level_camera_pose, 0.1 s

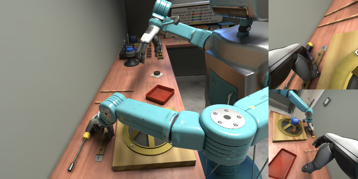R 49 247 673, 0 100 0, -77 0 -64, 81, tips 15 -1 124, 21 94 126, 4 95 126. L -164 462 411, 0 100 0, 83 0 -56, 8, tips 17 -31 107, 18 -63 107, 6 -43 75. Base. Camera 1310, -5 53 85, 100 10 0
R512562418500600500423500436081t500500500i500500500m500500500 L459616353500600500583500444008t500500500i500500500m500500500 B500500500

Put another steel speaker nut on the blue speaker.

Rm500501500 L459616353500600500583500444006t500498500i500502500
